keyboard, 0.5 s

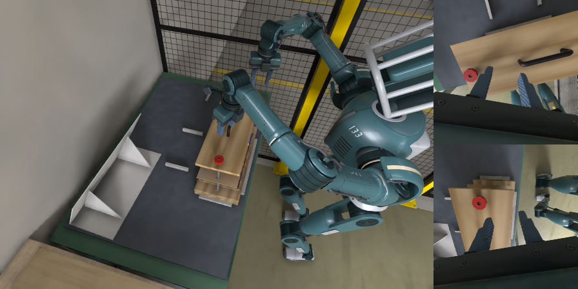R 182 635 808, -4 100 0, 100 4 -3, 45. L 40 638 565, -10 99 10, 69 0 73, 45. Base. Camera 985, 1 79 61, 100 -1 0

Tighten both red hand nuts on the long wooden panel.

R> a56 f45 w20 q14 l2 L> a21 f41 s76 k4 q14 l5
